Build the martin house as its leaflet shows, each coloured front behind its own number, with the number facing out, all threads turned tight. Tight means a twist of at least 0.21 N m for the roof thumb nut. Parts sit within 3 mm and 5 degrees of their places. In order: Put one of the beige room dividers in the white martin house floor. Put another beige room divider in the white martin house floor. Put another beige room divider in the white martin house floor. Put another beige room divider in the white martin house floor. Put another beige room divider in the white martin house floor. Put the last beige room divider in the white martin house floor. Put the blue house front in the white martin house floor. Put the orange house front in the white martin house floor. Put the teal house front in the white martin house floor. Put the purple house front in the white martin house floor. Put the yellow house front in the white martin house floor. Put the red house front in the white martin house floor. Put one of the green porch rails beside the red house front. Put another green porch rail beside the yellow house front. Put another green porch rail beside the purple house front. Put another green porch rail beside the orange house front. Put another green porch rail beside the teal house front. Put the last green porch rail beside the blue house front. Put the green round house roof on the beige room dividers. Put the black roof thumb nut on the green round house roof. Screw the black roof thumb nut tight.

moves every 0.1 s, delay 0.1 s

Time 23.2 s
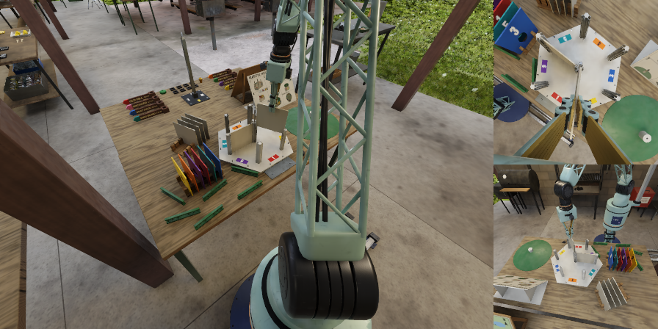C548 R532639475498600501539500592004e534479381

R498546501
R500546500
R501542500
R500536499500500500500
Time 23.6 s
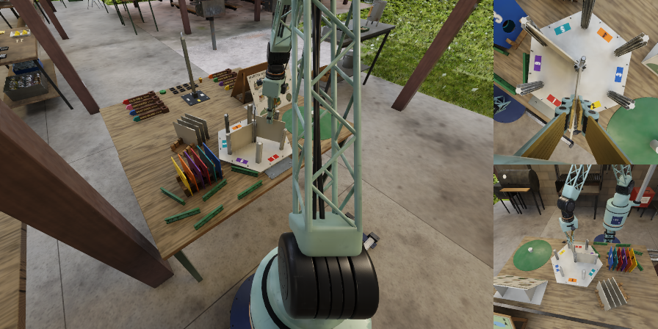C548 R531659475500600500539500592004e532489391

R500525499
R500516500
R500506500
hold
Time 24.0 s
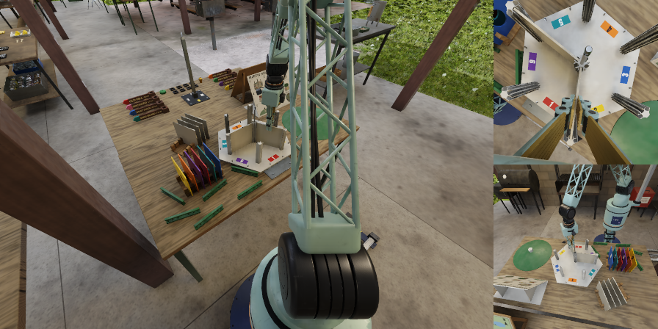C548 R531668475500600500539500592004e532495397

hold
R500500500
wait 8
R500500500500500500512
hold
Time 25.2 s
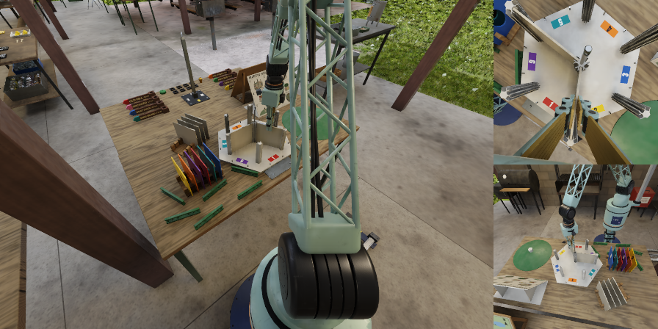C548 R531668475500600500539500592004e532495397

hold
hold
R500499500
R500492500
